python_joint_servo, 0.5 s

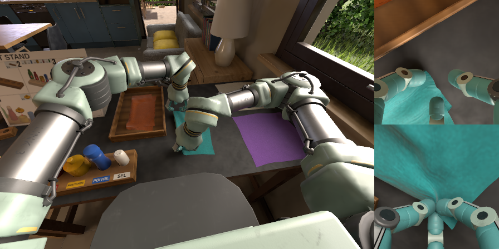R joints 87 30 -92 133 -140 98 77, 393 -48 26, 22 20 -95, -97 6 -22, 2, tips 0 -10 147, 8 3 146, -8 3 146. L joints 98 -4 -106 63 -121 93 41, 615 -51 45, 28 10 -95, 96 -1 28, 30, tips 0 23 147, 20 -11 147, -20 -11 146. Torso joints 251. Base. Head -10 48. Camera 104 -15 484, 65 -12 -75, -17 -98 0
right.servo_j([1.517, 0.516, -1.598, 2.324, -2.439, 1.712, 1.343])
right.gripper.move(0.002)
right.move_thumb(0.000, -0.010, 0.147)
right.move_index(0.008, 0.003, 0.146)
right.move_middle(-0.008, 0.003, 0.146)
left.servo_j([1.707, -0.069, -1.842, 1.106, -2.120, 1.627, 0.708])
left.gripper.move(0.030)
left.move_thumb(0.000, 0.023, 0.147)
left.move_index(0.020, -0.011, 0.147)
left.move_middle(-0.020, -0.011, 0.146)
torso.move(0.251)
base.move(0.000, 0.000, 0.000)
head.move(-0.175, 0.839)

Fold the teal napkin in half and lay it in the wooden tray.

right.gripper.move(0.000)
right.move_thumb(0.000, -0.009, 0.146)
right.move_index(0.004, 0.002, 0.144)
right.move_middle(-0.004, 0.002, 0.144)
left.servo_j([1.698, -0.053, -1.777, 1.118, -2.132, 1.582, 0.824])
head.move(-0.176, 0.839)
